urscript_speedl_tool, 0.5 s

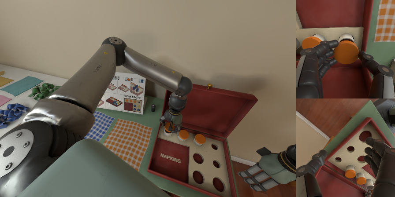R 425 512 85, 1 100 2, -86 1 -51, 85, tips 0 -52 145, 23 50 147, 0 50 147, -23 50 147. L 129 571 321, -1 100 0, -92 -1 40, 52, tips 0 37 145, 23 -24 146, 0 -33 147, -23 -25 147. Base. Head 32 46. Camera 682, 0 72 70, 100 0 0

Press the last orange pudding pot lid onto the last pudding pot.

speedl(in_tool([0.000, 0.000, 0.000, 0.00, 0.00, 0.00]), a=5) # right
rq_move(83) # right
set_thumb([0.000, 0.000, 0.000]) # right
set_index([0.000, 0.000, 0.000]) # right
set_middle([0.000, 0.000, 0.000]) # right
set_ring([0.000, 0.000, 0.000]) # right
speedl(in_tool([0.001, 0.002, 0.045, 0.00, 0.00, 0.00]), a=5) # left
rq_move(182) # left
set_thumb([0.000, -0.031, -0.016]) # left
set_index([0.000, 0.016, -0.006]) # left
set_middle([0.000, 0.018, -0.006]) # left
set_ring([0.000, 0.019, -0.007]) # left
set_base([0.000, 0.000, 0.000])
set_head([0.00, 0.00])
